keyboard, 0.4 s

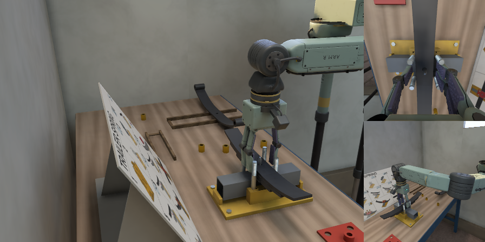R 174 412 729, -1 100 1, -96 0 -28, 54. Base. Camera 515, -1 39 92, 100 3 0

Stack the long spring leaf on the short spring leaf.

> r7 w1
